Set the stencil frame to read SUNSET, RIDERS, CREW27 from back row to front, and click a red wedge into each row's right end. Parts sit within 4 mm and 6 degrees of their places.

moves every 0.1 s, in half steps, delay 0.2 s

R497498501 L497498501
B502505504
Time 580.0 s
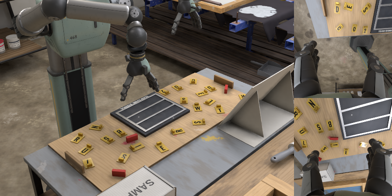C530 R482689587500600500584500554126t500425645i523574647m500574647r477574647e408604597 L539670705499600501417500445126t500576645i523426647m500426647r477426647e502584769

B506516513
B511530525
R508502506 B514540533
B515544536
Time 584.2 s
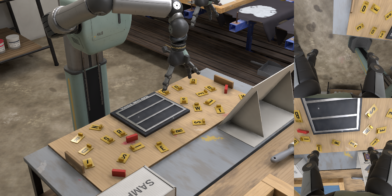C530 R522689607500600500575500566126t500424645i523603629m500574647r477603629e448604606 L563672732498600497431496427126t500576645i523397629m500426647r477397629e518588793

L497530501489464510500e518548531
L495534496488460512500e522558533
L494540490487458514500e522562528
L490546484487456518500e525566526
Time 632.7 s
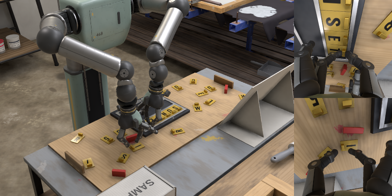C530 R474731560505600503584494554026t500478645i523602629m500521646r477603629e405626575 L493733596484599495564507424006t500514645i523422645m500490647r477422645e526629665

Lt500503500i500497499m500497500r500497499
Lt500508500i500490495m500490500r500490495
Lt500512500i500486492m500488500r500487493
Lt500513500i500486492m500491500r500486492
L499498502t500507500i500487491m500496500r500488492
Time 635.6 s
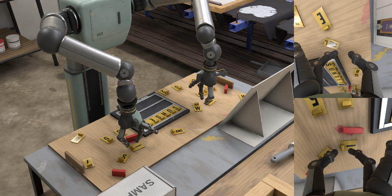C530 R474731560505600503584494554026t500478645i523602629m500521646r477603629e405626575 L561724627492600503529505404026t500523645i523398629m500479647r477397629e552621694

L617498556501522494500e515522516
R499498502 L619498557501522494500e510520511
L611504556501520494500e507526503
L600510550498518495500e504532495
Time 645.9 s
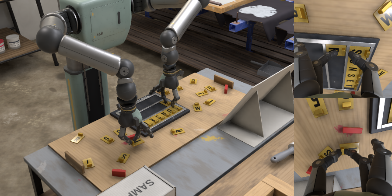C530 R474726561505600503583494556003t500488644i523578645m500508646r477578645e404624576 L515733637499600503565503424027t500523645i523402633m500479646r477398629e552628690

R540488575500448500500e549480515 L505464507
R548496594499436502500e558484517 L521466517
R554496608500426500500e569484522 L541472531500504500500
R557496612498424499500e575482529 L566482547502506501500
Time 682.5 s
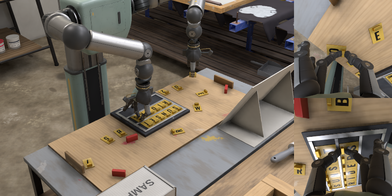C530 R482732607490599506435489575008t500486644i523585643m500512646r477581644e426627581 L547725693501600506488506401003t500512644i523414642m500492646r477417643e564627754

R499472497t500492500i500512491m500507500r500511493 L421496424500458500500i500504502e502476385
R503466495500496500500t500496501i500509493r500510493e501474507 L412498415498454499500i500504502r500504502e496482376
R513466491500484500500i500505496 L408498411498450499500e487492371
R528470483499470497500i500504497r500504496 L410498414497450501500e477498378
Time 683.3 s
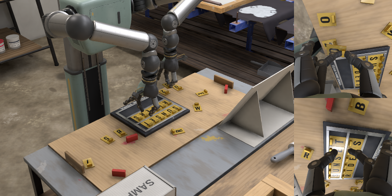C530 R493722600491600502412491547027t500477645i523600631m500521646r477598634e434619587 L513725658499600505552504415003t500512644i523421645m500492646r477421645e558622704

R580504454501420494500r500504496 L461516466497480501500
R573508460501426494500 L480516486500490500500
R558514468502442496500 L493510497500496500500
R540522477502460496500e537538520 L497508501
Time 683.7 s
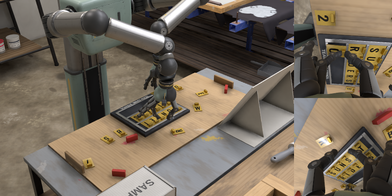C530 R510723590493600500401493491027t500477645i523602629m500521646r477598633e447619596 L505728650499600504566504425003t500512644i523421645m500492646r477421645e553625693

R519526489499478497500e520540505
R504526495499490497500e513532502
R498518499e505526498
R497512501e504524497
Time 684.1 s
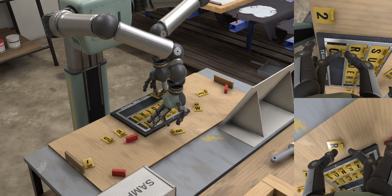C530 R517729586495600499404495471027t500477645i523602629m500521646r477598633e452626599 L504730649499600504566504425003t500512644i523421645m500492646r477421645e553626692

R497506501
hold
hold
hold
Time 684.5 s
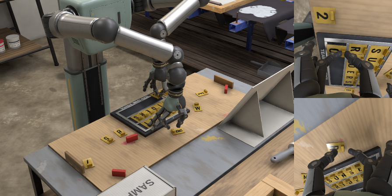C530 R516731586495600499404495471027t500477645i523602629m500521646r477598633e452628598 L504730650499600504566504425003t500512644i523421645m500492646r477421645e553626692

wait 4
L499498502
hold
hold
hold
R498508504t500504500m500497501 L496504498496500498500
R497518505t500506500m500496501 L496508498495500497500
R498520504m500496500 L497510501
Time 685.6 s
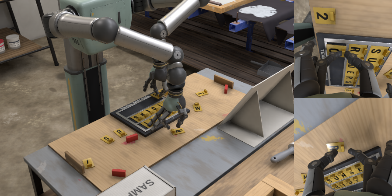C530 R517732586495600499404495471026t500477645i523602629m500521646r477598633e452629598 L504730649499600503566502425003t500512644i523421645m500492646r477421645e553626692

R497516501t500506500m500494500 L497510501498500499500
R496510503t500506500m500494500 L496508503
R496504503t500506500m500495500 L496504505
Rt500506500m500494500 L497500505
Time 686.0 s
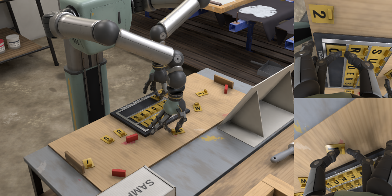C530 R516735587495600499404495471014t500484645i523602629m500515647r477598633e452631598 L504732649500600501566501425003t500512644i523421645m500492646r477421645e553628692

Rt500506500m500494500 L497500505502500501500
Rt500503500m500497500 L501500503504500502500
Rt500507496i500498502m500488494r500503497 L502502501503500504500
Rt500515492i500496504m500476487r500500499
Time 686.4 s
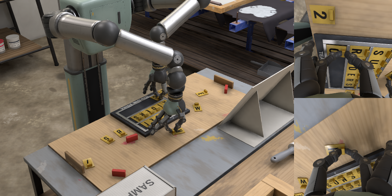C530 R517735587495600499404495471006t500488646i523602629m500512648r477598633e452631598 L504733650499600502566502425003t500512644i523421645m500492646r477421645e553628692

Rt500520489i500494505m500469481r500497502 L497498501502500501500
Ri500494505r500496503
R497498501t500520489i500494505m500470482r500496503
R497496501i500494505 Lt500485493i500501500m500523488r500501500
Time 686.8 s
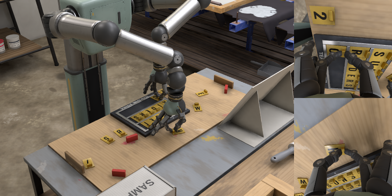C530 R517736587495600499404495471003t500489644i523597634m500510646r477592638e452631598 L504733650498600504566504425003t500512644i523421645m500492646r477421645e553629692

R497486501t500520490i500493505r500499500 L499498502t500495498m500508497
R497474501 L499500502t500501500i500499500m500499500r500499500
R498458504 L499500502i500499500r500499500
R498448504500498500500i500496503r500502498 Lt500501500
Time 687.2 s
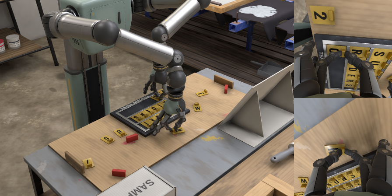C530 R516733587495600499404495471003t500490644i523590639m500510646r477587642e452630598 L505733650498600504566504425005t500513645i523422645m500490647r477422645e553629692

R494450508500492500500i500495503 Lt500501500m500500499
R490460520500482500500i500497502 L499496502t500503499m500498499
R487476536499464502500i500500499 L499490502t500508500i500492496m500492500r500492496
R482488551499448502500i500500499 L497482501t500511500i500486492m500489500r500487492
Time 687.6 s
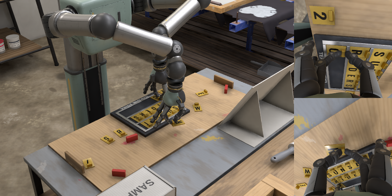C530 R516723589496600498407495465003t500490644i523585642m500510646r477584643e450622598 L505733650498600504566504425008t500515645i523421645m500489646r477421645e554629693

R477496567500434500500i500499501 L499470502t500508500i500486492m500492500r500483489
R473498574500426500500i500495503 L505462504500496500500t500503500i500488492r500485489
R472498576500426500500 L519466511500486500500i500491493r500489492
R472496576500424500500i500500499 L538472514500476500500r500493495
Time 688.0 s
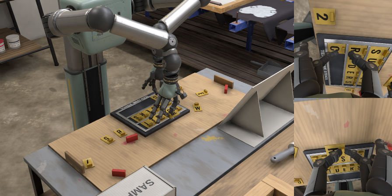C530 R511722602496600495434494426003t500490644i523585642m500510646r477584643e448615599 L505728650498600504567504425026t500523644i523406636m500479646r477405635e554625695

R473498578500422500500i500501499 L565482522500458500500i500496497
R473498578499422502500i500499500 L589492532501444498500i500496497r500499499e535500579
R473498578499422502500i500496502 L606498538503434499500e532498586
R474498576500422500500 L612498539502428501500i500496496r500498498e523488586
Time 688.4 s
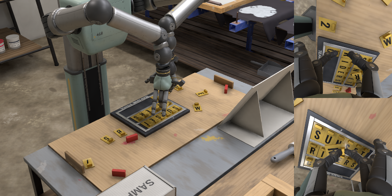C530 R506722618499600493486493401003t500490644i523583643m500510646r477584643e448609602 L519724655497600503586504448026t500523644i523401633m500479646r477399631e560624708

R472502573500424500500 L614498540500426500500e519494589
R471506568500430500500 L612500539500428500500e517512584
R475510561500438500500 L608504539500432500500i500496496r500497497e513516575
R482514547501450498500 L596510535501438498500i500496496
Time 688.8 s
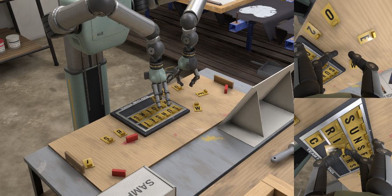C530 R500723635503600493542492410003t500490644i523579645m500510646r477584643e450604608 L544724664495600501600505501026t500523644i523401632m500479646r477400631e565624728

R488516530501468498500 L574516527501450498500
R490516515500484500500 L549522517501466498500
R493512505 L527524509501482498500
R496508500 L509522504498492499500
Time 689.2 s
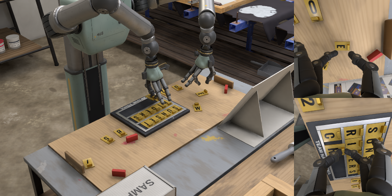C530 R498727642506600494565491424003t500490644i523579645m500510646r477584643e452604611 L561728670495600500592505539026t500523644i523401632m500479646r477399631e566628738

L499518502
L497512501
hold
hold
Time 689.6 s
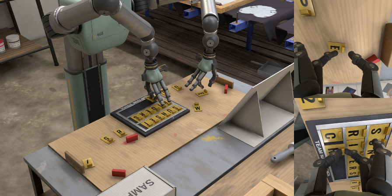C530 R497728642505600494565492425003t500490644i523579645m500510646r477584643e453605611 L563732670495600499591505542026t500523644i523401632m500479646r477399631e566630738

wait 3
R497498501
L497500501i500497497m500501500r500498498
R496504505494498495500 L496510498t500496500m500504500
R493508505487498489500 L495518497502500501500
R494510504490498493500 L495520497i500496496m500504500
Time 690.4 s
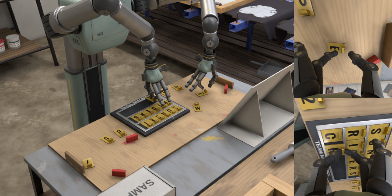C530 R498729642507599492565489425003t500490644i523579645m500510646r477584643e454605611 L563733670495600499591505542025t500522644i523401633m500480646r477400632e567631738

R495508502 L496516498t500496500m500504500
R495506502 L498510499t500496500m500504500
R496504505 L498504499m500504500
R497504505504500502500 Lt500496500m500504500
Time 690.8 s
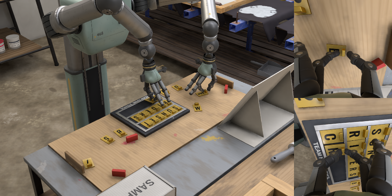C530 R497731643510599488565484426003t500490644i523579645m500510646r477584643e455606613 L563737670495600500591505542015t500518644i523402633m500485646r477400632e567633736

R500504504506500505500 Lt500496500m500504500
R502504501510500507500 Lm500504500
R500502500510500507500 Lt500496500m500504500
R498500499 Lt500501500m500501500
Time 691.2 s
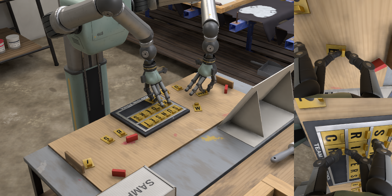C530 R497732643507599492566489425002t500490644i523579645m500510646r477584643e455607612 L563738670495600500591505542008t500514644i523402633m500489646r477400632e567633736

R497500501 Lt500493497i500497498m500512494r500499499
Lt500486493i500501500m500523487r500502501
Lt500480490i500504503m500529483r500505504
Rt500515493i500499500m500476488r500504498 Li500506505m500527484r500506504
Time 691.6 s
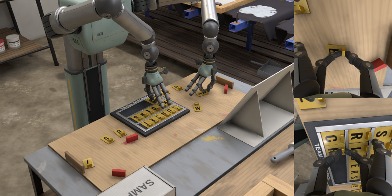C530 R498732643505600494566492425003t500490644i523579645m500510646r477584643e455608611 L563738670495600500591505542004t500513644i523401633m500491645r477402633e567633736

Rt500505498m500491497r500501499 Li500507505r500504503
R497500501t500499500i500501500m500500501r500499500 Li500507505r500503502
Ri500501500m500501500r500499501 Li500506504
Rt500499500 Li500507504
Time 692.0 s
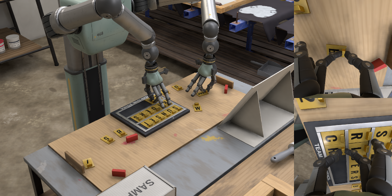C530 R498732643505600494566492425005t500489645i523578645m500511647r477584643e455608611 L563738670495600500591505542003t500512644i523409638m500492645r477411640e567633736

Rm500501499
Rt500497499i500504498m500502499r500502499
Rt500492500i500510494m500507500r500508495 Li500505502r500498498
Rt500487500i500516490m500511500r500512491
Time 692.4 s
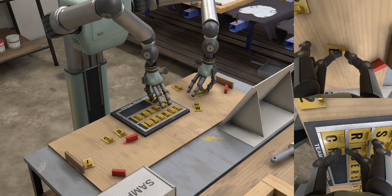C530 R498732643505600494566492425008t500488645i523580645m500513647r477585643e455608611 L563738670495600500591505542003t500512644i523415642m500492645r477414642e567633736

R497498501t500486500i500516489m500508500r500509494 Li500505502
Rt500488500i500513491m500504500r500511491
Rt500491500i500508493
Ri500505496m500499500r500506495 L496496500
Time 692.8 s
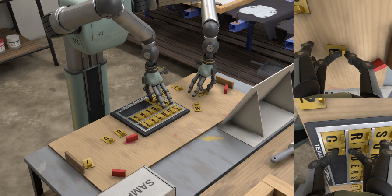C530 R498732643505600494566492425028t500476644i523597634m500522647r477595636e455608611 L563738670495600500591505542003t500512644i523421644m500492645r477416643e567633736

R497500501t500497501r500504496 L496486500
Rt500499501i500503497 L497472501
Rt500500501i500502498 L497458501
R497498501t500501501 L497450501
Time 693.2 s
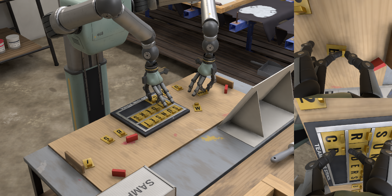C530 R498732643505600494566492425031t500472644i523601630m500521646r477601630e455608611 L563735670495600500591505542003t500512644i523421644m500492645r477416643e567632737

R497490501t500501501i500503497 L496450500500506500500
R498482499t500502501i500503497 L490458497500514500500
R499468497t500503500 L476474491500524500500
R499460493500502500500t500503500 L456488481500532500500
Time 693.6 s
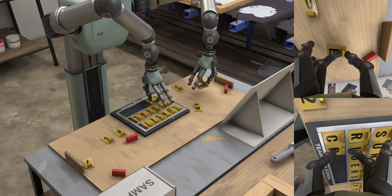C530 R498731644505600494566492425030t500473645i523601631m500521646r477602629e454607611 L562725670495600500593505537003t500512644i523421644m500492645r477416643e566628739

R500460478500508500500t500503500 L432496470501542498500
R502464459502516501500 L410498461501548498500
R506476432504526502500e472490475 L397498455500548500500e490488424
R509486407504536502500 L392498452500550500500e485486417
